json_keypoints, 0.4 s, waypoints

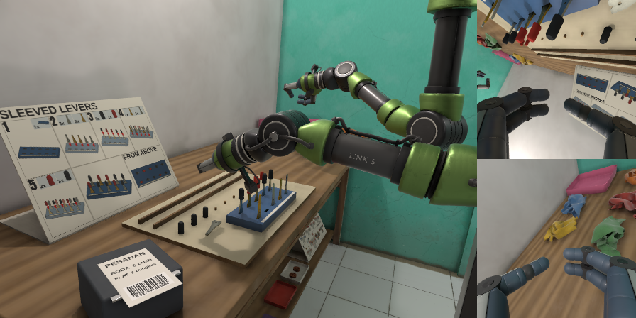R 510 -475 261, 65 -57 -50, -75 -58 -32, 19, tips 0 -18 130, 12 18 130, -12 17 131. L 480 103 158, 63 -69 -36, 61 72 -32, 19, tips 0 19 130, 12 -18 131, -12 -17 130. Base. Camera 109 739 364, 44 -86 -27, -88 -47 4
{"right": {"points": [431.7, -406.6, 321.7, 524.4, -463.5, 267.6, 495.5, -485.9, 255.3], "thumb": [0.0, -18.3, 129.9], "index": [11.5, 17.5, 130.5], "middle": [-11.5, 17.3, 130.6]}, "left": {"points": [404.3, 186.0, 200.7, 491.5, 117.1, 151.6, 467.5, 88.9, 164.2], "thumb": [0.0, 18.7, 129.7], "index": [11.5, -17.7, 130.8], "middle": [-11.5, -17.3, 130.4]}, "base": [0.0, 0.0, 0.000]}

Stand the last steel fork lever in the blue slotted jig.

{"right": {"points": [431.7, -406.5, 321.9, 524.3, -463.5, 267.6, 495.6, -485.6, 255.4], "thumb": [0.0, -18.2, 129.9], "index": [11.5, 17.7, 130.4], "middle": [-11.5, 17.4, 130.6]}, "left": {"points": [428.2, 195.8, 218.0, 491.0, 150.2, 124.4, 460.0, 126.3, 123.4], "thumb": [0.0, 18.7, 129.8], "index": [11.5, -18.1, 130.8], "middle": [-11.5, -17.4, 130.3]}, "base": [0.2, -0.1, 0.000]}
